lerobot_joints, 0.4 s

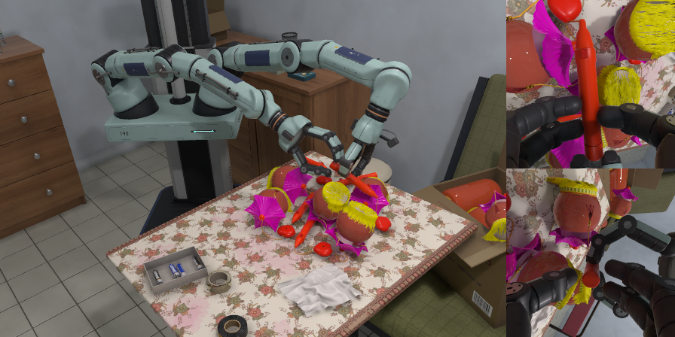R joints -54 88 -1 37 -22 11 -13, 618 590 881, 48 74 -46, -4 55 84, 32, tips 0 -28 177, 15 27 178, -15 27 178. L joints 39 56 -5 26 -22 114 73, 644 631 856, 19 -42 -89, 86 -37 36, 14, tips 0 18 158, 15 -18 160, -15 -18 160. Torso joints 392. Camera 1801 545 1562, -86 -13 -50, -10 99 -8
{"right_j1.pos": -54.0, "right_j2.pos": 88.2, "right_j3.pos": -1.5, "right_j4.pos": 36.9, "right_j5.pos": -21.6, "right_j6.pos": 10.6, "right_j7.pos": -13.1, "right_grip.pos": 21, "right_thumb_x.pos": 0.0, "right_thumb_y.pos": -28.0, "right_thumb_z.pos": 176.6, "right_index_x.pos": 15.2, "right_index_y.pos": 26.6, "right_index_z.pos": 177.6, "right_middle_x.pos": -15.2, "right_middle_y.pos": 26.6, "right_middle_z.pos": 177.6, "left_j1.pos": 39.4, "left_j2.pos": 56.2, "left_j3.pos": -4.9, "left_j4.pos": 26.1, "left_j5.pos": -22.4, "left_j6.pos": 113.9, "left_j7.pos": 73.0, "left_grip.pos": 9, "left_thumb_x.pos": 0.0, "left_thumb_y.pos": 18.3, "left_thumb_z.pos": 157.9, "left_index_x.pos": 15.2, "left_index_y.pos": -18.4, "left_index_z.pos": 159.5, "left_middle_x.pos": -15.2, "left_middle_y.pos": -18.1, "left_middle_z.pos": 160.5, "t1.pos": 392.1}

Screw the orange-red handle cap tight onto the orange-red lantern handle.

{"right_j1.pos": -51.5, "right_j2.pos": 88.0, "right_j3.pos": 5.9, "right_j4.pos": 37.2, "right_j5.pos": -40.8, "right_j6.pos": 12.0, "right_j7.pos": -48.0, "right_grip.pos": 21, "right_thumb_x.pos": 0.0, "right_thumb_y.pos": -27.9, "right_thumb_z.pos": 176.5, "right_index_x.pos": 15.2, "right_index_y.pos": 26.6, "right_index_z.pos": 177.5, "right_middle_x.pos": -15.2, "right_middle_y.pos": 26.8, "right_middle_z.pos": 177.7, "left_j1.pos": 39.4, "left_j2.pos": 56.2, "left_j3.pos": -4.9, "left_j4.pos": 26.2, "left_j5.pos": -22.3, "left_j6.pos": 113.8, "left_j7.pos": 73.0, "left_grip.pos": 0, "left_thumb_x.pos": 0.0, "left_thumb_y.pos": 8.3, "left_thumb_z.pos": 152.3, "left_index_x.pos": 15.2, "left_index_y.pos": -7.5, "left_index_z.pos": 153.5, "left_middle_x.pos": -15.2, "left_middle_y.pos": -9.2, "left_middle_z.pos": 156.6, "t1.pos": 392.1}
